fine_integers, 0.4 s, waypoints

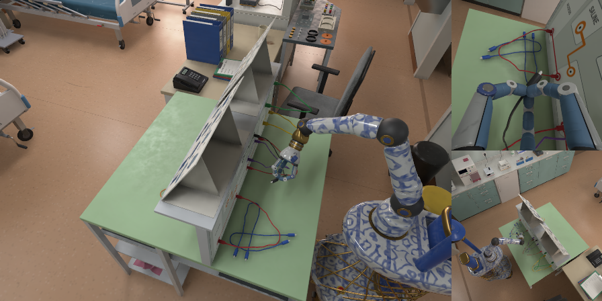R 555 22 187, 22 68 -70, 92 -39 -8, 0, tips 0 -7 133, 6 4 130, -6 7 134. Base. Camera 537 767 1185, 22 -62 -75, -94 -33 0
55503,2222,18683,-21240,-13577,-8113,0,0,-728,13311,617,354,13017,-607,737,13394,0,0,0

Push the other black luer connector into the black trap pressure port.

58047,986,20683,-23326,-8888,-9018,254,0,622,12261,-683,-446,11817,1194,-663,11594,-17,0,-3
